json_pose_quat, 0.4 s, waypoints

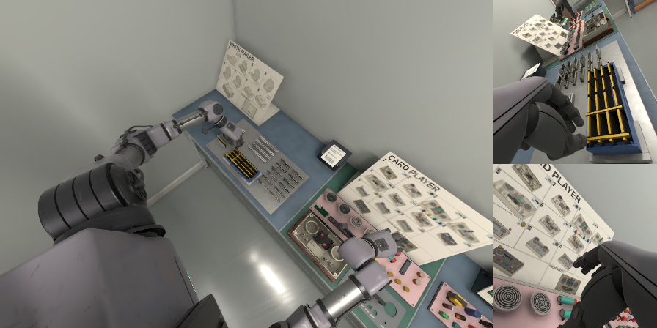R 619 -190 138, 34 -19 -92, 88 -27 38, 96, tips 15 -12 123, 26 105 124, 5 106 125, -16 106 122, -40 102 103. L 400 478 96, 3 -7 -100, -54 84 -8, 10, tips 15 -35 124, 22 -60 126, 5 -59 125, -11 -40 64, -27 -38 57. Base. Camera 193 51 869, 23 36 -90, 84 -55 0
{"right": {"position": [0.619, -0.190, 0.138], "rotation": [0.181, 0.792, 0.578, 0.085], "gripper": 0.096, "thumb": [0.015, -0.012, 0.123], "index": [0.026, 0.105, 0.124], "middle": [0.005, 0.106, 0.125], "ring": [-0.016, 0.106, 0.122], "little": [-0.040, 0.102, 0.103]}, "left": {"position": [0.400, 0.478, 0.096], "rotation": [0.006, -0.280, 0.959, -0.039], "gripper": 0.010, "thumb": [0.015, -0.035, 0.124], "index": [0.022, -0.060, 0.126], "middle": [0.005, -0.059, 0.125], "ring": [-0.011, -0.040, 0.064], "little": [-0.027, -0.038, 0.057]}, "base": [0.000, 0.000, 0.000]}

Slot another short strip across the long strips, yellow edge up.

{"left": {"position": [0.423, 0.543, 0.099], "rotation": [0.007, -0.576, 0.817, -0.019], "thumb": [0.015, -0.034, 0.125], "index": [0.021, -0.060, 0.126], "ring": [-0.011, -0.040, 0.066], "little": [-0.027, -0.038, 0.059]}}
